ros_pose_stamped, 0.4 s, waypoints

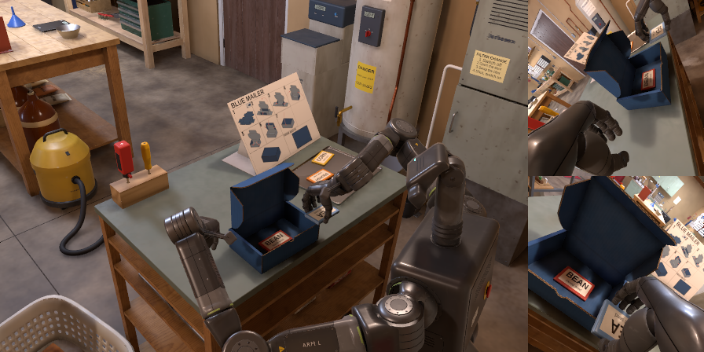R 433 -91 982, 2 -1 -100, 98 -20 3, 54, tips 15 11 124, 21 79 125, 4 80 126, -13 78 122, -28 75 109. L 566 246 1008, 9 -8 -99, -35 93 -11, 24, tips 15 -27 125, 21 -66 126, 4 -66 126, -13 -67 122, -28 -69 109. Base. Camera -87 936 1874, 48 -68 -55, -81 -58 2
right_pose: {position: {x: 0.4325, y: -0.0909, z: 0.9822}, orientation: {x: 0.773, y: 0.634, z: 0.005, w: 0.013}}
right_gripper: {position: 0.0537}
right_thumb: {thumb_x: 0.0155, thumb_y: 0.0108, thumb_z: 0.1242}
right_index: {index_x: 0.0210, index_y: 0.0793, index_z: 0.1255}
right_middle: {middle_x: 0.0036, middle_y: 0.0798, middle_z: 0.1259}
right_ring: {ring_x: -0.0127, ring_y: 0.0785, ring_z: 0.1218}
right_little: {little_x: -0.0275, little_y: 0.0753, little_z: 0.1092}
left_pose: {position: {x: 0.5663, y: 0.2455, z: 1.0075}, orientation: {x: -0.179, y: 0.982, z: -0.049, w: 0.038}}
left_gripper: {position: 0.0240}
left_thumb: {thumb_x: 0.0153, thumb_y: -0.0269, thumb_z: 0.1249}
left_index: {index_x: 0.0206, index_y: -0.0659, index_z: 0.1256}
left_middle: {middle_x: 0.0041, middle_y: -0.0660, middle_z: 0.1256}
left_ring: {ring_x: -0.0126, ring_y: -0.0668, ring_z: 0.1219}
left_little: {little_x: -0.0280, little_y: -0.0695, little_z: 0.1092}
base: {forward: 0.0000, left: 0.0000, turn_left: 0.000}

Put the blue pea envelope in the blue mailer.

right_pose: {position: {x: 0.4892, y: -0.0201, z: 0.9748}, orientation: {x: 0.773, y: 0.635, z: 0.007, w: 0.012}}
right_gripper: {position: 0.0389}
right_thumb: {thumb_x: 0.0160, thumb_y: 0.0235, thumb_z: 0.1231}
right_index: {index_x: 0.0209, index_y: 0.0729, index_z: 0.1250}
right_middle: {middle_x: 0.0037, middle_y: 0.0756, middle_z: 0.1252}
right_ring: {ring_x: -0.0126, ring_y: 0.0775, ring_z: 0.1218}
left_pose: {position: {x: 0.5658, y: 0.2461, z: 1.0076}, orientation: {x: -0.179, y: 0.982, z: -0.048, w: 0.038}}
left_gripper: {position: 0.0242}
left_thumb: {thumb_x: 0.0152, thumb_y: -0.0270, thumb_z: 0.1250}
left_middle: {middle_x: 0.0040, middle_y: -0.0668, middle_z: 0.1258}
left_little: {little_x: -0.0279, little_y: -0.0693, little_z: 0.1092}
base: {forward: 0.0001, left: 0.0000, turn_left: 0.000}
